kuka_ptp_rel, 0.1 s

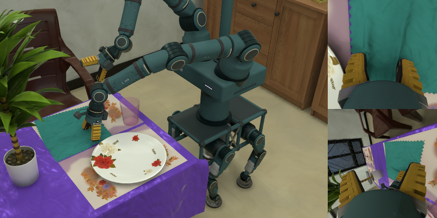R joints -12 37 -4 112 51 -38 36, 666 -159 205, 81 -21 -55, -56 1 -83, 85. L joints -10 82 3 42 -33 47 24, 769 1 15, 30 -3 -96, -9 -100 0, 65. Torso joints 12. Camera 1327 1264 1109, -49 -65 -58, -80 60 0

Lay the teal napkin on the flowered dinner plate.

R: GRIP(84.8)
L: PTP_REL {A1 0.12, A2 -0.38, A3 0.22, A4 0.41, A5 0.18, A6 -0.12, A7 -0.08}
L: GRIP(54.9)
